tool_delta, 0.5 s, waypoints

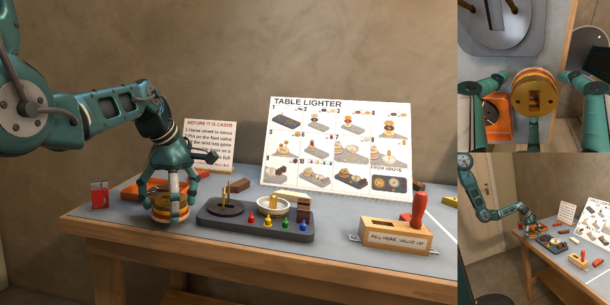R -117 267 578, 0 100 0, -68 0 -73, 94, tips 0 -55 153, 47 27 152, -48 28 152. Base. Camera 300, 1 24 97, 100 -4 0

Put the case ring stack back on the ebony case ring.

R500500506500500500490t500505499i495497500m505497500 B500500500
